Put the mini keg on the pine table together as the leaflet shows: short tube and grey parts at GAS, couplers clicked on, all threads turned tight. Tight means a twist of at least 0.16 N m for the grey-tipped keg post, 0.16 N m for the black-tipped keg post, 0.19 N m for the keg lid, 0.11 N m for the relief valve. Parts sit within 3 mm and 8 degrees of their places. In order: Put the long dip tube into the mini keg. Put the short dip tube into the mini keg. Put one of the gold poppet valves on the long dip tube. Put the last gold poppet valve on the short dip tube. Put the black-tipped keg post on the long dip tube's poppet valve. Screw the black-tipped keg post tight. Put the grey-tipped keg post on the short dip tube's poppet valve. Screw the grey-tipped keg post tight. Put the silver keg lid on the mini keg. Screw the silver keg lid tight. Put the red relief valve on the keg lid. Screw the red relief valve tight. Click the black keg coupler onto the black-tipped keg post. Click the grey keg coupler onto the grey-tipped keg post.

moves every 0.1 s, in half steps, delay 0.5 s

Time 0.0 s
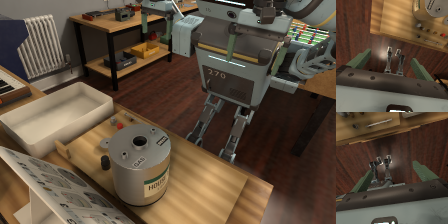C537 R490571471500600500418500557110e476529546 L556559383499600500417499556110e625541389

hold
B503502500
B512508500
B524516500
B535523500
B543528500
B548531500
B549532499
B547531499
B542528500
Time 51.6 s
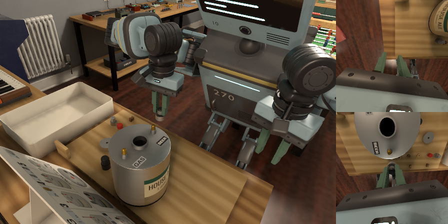C537 R496596374500600500411500545018e462560438 L561592334500600499436500576030e637557331

hold
hold
hold
hold
R502512499500462500500
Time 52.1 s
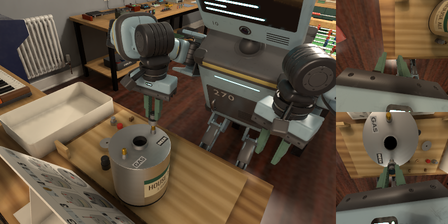C537 R493596369501600500410501544018e463561436 L561592334499600499436500576030e637557331

R502526499500422500500e495518497
R500532497501406502500e495522494
R500530497501414502500e495520497
R502526499500446500500e495520497
R500522500500486500500e496514498
R500518500500542500500e497504503
R500520500502588499500e498498504
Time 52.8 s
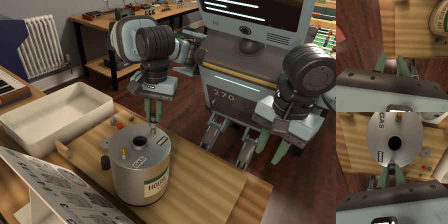C537 R493600368500600500400500509018e462565436 L561592334499600499436500576030e637557331

R500518500500610497500e498494507
R500504500499612498500e501486507
R500504500500614500500
R500504500500612500500
R500504500499612498500
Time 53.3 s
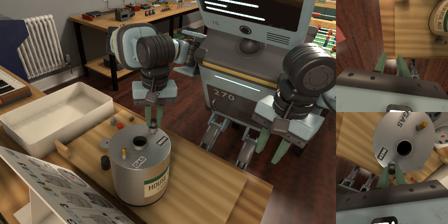C537 R493604368500600500400500498018e461566436 L561592334499600499436500576030e637557331

R500504500497612500500e502482509
R500504500498614501500
R500504500500614500500
R503504500499614498500
R503506500497614500500e503480510
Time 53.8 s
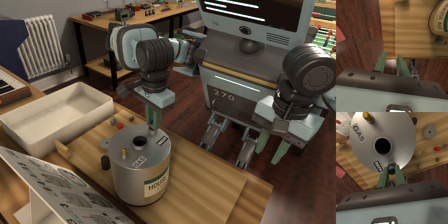C537 R493605368500600500446500584018e461563437 L561592334499600499436500576030e637557331

R503506500498612501500
R502506499498612501500
R502506499498614501500e506480508
R502506499498612501500
R502506499498614501500
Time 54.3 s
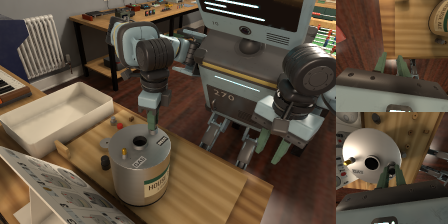C537 R493605369500600500545500589018e462558439 L561592334499600499436500576030e637557331

R502506499498614501500e513476502
R502506499498612501500
R502506499498612501500
R502506499500612500500e514476504
R502506499500614500500
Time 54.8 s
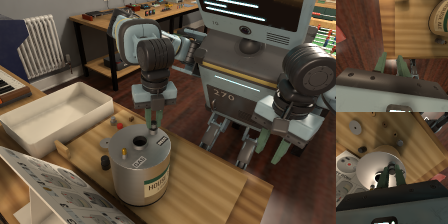C537 R493605369500600500600500508018e464553440 L561592334499600499436500576030e637557331

R502506499500612500500
R500506500500614500500
R500508500500614500500e520472502
R500508500500612500500e523470502
R500508500501612502500e524472501
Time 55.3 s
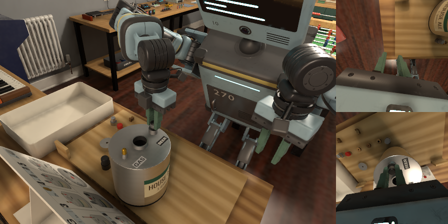C537 R493605369500600500559500419018e468547441 L561592334499600499436500576030e637557331

R500508500501606502500e521478500
R500508500500568500500e514486501
R498508501500526500500
hold
hold
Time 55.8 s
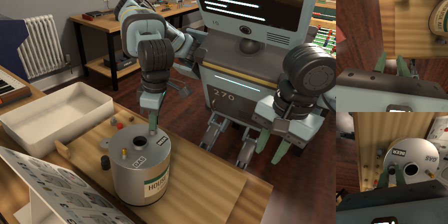C537 R494605368500600500461500408018e473539442 L561592334499600499436500576030e637557331

R500500500
hold
hold
hold
R500500500500500500514
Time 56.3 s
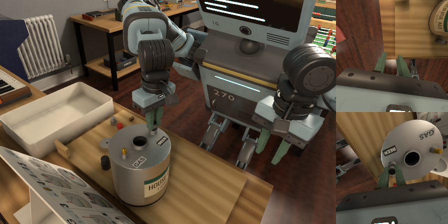C537 R493605368500600500428500431018e475538442 L561592334499600499436500576030e637557331

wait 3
R500500500500496500500
R500502500500462500500e473532496
R500506500500416500500
R498506501500390500500
R500502500501386502500
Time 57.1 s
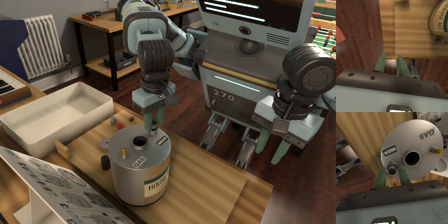C537 R493605368500600500428500431032e475537442 L561592334499600499436500576030e637557331

R500500500501386502500
R500500500502384499500
R500500500502384499500
R499500498500386500500
R500500500500384500500e490518498
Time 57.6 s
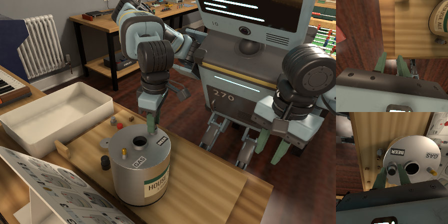C537 R493606368500600500492500400032e469546441 L561592334499600499436500576030e637557331

R500500500500384500500
R500500500500382500500
R500502500500384500500
R500500500500384500500e493518495
R500498500501384502500
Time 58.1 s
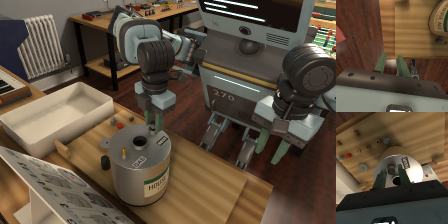C537 R493606368500600500584500445032e465553440 L561592334499600499436500576030e637557331

R500500500501386502500
R500500500502384499500e495516497
R499500498502382499500
R500500500500384500500
R500500500501384502500
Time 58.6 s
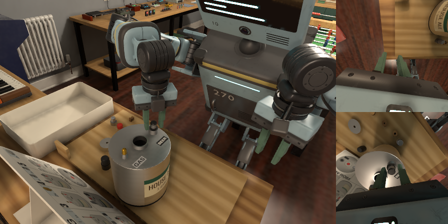C537 R493605368499600499588501548032e462559439 L561592334499600499436500576030e637557331

R500500500501384502500e497512497
R502500499502386499500
R500500500500384500500
R500500500501384502500
R500500500501384502500e500508494
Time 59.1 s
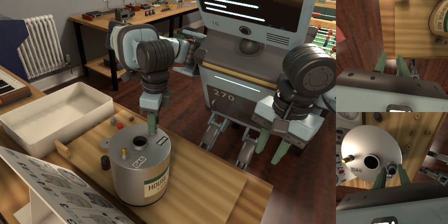C537 R493605368500600499499501600032e461564437 L561592334499600499436500576030e637557331

R502500499500384500500
R500500500500386500468
R498500501501422502500
R500500500501466502500
hold
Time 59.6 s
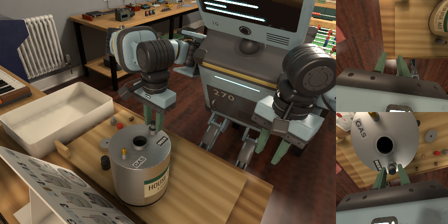C537 R493606368500600500412500548032e461568436 L561592334499600499436500576030e637557331

R500500500500504500500
R502502499500540500500e505472506
R502502499500588500500
R502502499500616500500e505472509
R502502499499620498500
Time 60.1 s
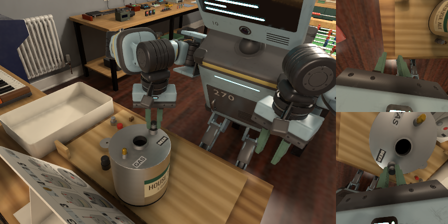C537 R493605369500600500400500492018e460570435 L561592334499600499436500576030e637557331

R502502499499622498500
R502502499499622498500e504480507
R502502499497622500500
R503502497498620501500
R503502497498616501500e507480505
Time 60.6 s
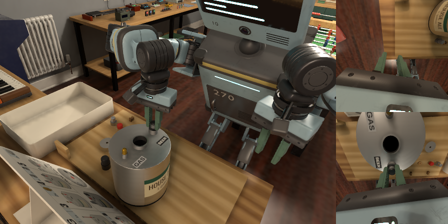C537 R493605369500600500422500563018e461564437 L561592334499600499436500576030e637557331

R503502497497610500500
R503502497498610501500
R502502496498614501500
R502502496498620501500
R502502496498622501500
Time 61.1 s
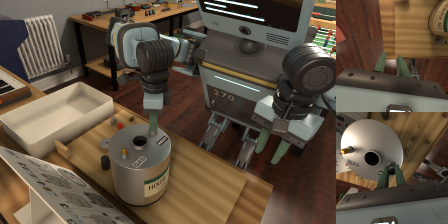C537 R493605369500600500520500598018e462559439 L561592334500600499436500576030e637557331

R502504496497622503500
R502504496497622503500
R500504497498620501500e512474505
R500504497498620501500
R499504496500620503500
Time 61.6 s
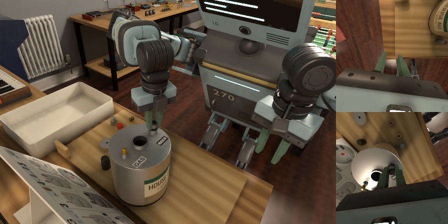C537 R493605369501600501595499530018e464555439 L561592334499600499436500576030e637557331

R499504496500622503500
R500504497500620503500e519470505
R499504498500620503500
R499504498500622503500
R499504498501622502500
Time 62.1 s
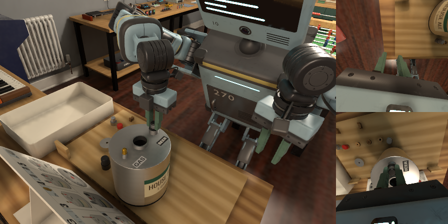C537 R494605369501600500569500427018e467549441 L561592334499600499436500576030e637557331

R499504498501622502500e527468501
R500506500501620502500
R498506501501592502500
R498506501501546502500
hold
